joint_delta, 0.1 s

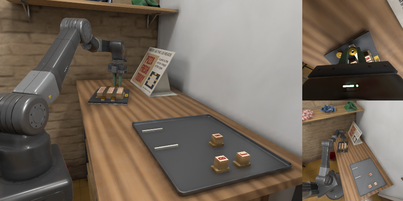R joints -49 64 31 0 85 -168, 580 504 55, 0 0 -100, 60 -80 0, 25. Torso joints 444. Base. Camera 78 -677 365, 51 80 -31, 85 -52 5

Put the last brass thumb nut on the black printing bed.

R500503502500496500475
